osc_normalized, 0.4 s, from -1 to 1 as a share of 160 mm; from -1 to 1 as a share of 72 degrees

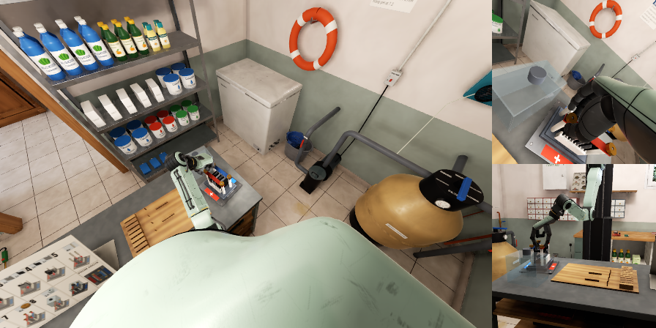R 616 -219 163, 0 0 -100, 20 -98 0, 28, tips 19 33 148, 31 82 150, 8 80 150, -14 48 80. Base. Camera 84 -48 940, 43 -39 -82, -67 -74 0

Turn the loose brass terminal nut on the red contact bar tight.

[-0.002, -0.001, -0.002, 0.004, 0.002, 0.426, 0.78, 0.012, 0.095, -0.025, -0.006, -0.057, -0.008, 0.000, -0.048, -0.018, 0.000, 0.000, -0.022, 0.000, 0.000, 0.000]
